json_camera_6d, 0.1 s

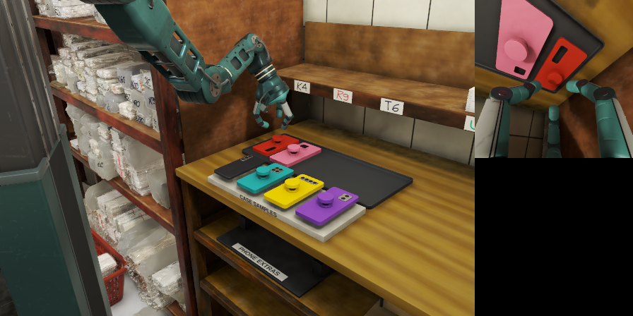R 120 -114 1251, 18 70 69, -66 -43 61, 48, tips 0 -32 153, 28 16 152, -28 16 152. Base. Camera 529, -6 -90 -42
{"arm": {"position": [0.120, -0.114, 1.251], "rotation": [-0.728, 0.564, -0.390, -0.662, -0.431, 0.614], "gripper": 0.048, "thumb": [0.000, -0.032, 0.153], "index": [0.028, 0.016, 0.152], "middle": [-0.028, 0.016, 0.152]}, "base": [0.000, 0.000, 0.000]}

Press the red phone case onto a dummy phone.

{"arm": {"position": [0.122, -0.113, 1.259], "rotation": [-0.738, 0.564, -0.372, -0.650, -0.444, 0.616], "gripper": 0.049, "thumb": [0.000, -0.033, 0.153], "index": [0.028, 0.016, 0.152], "middle": [-0.028, 0.017, 0.152]}, "base": [0.000, 0.000, 0.000]}
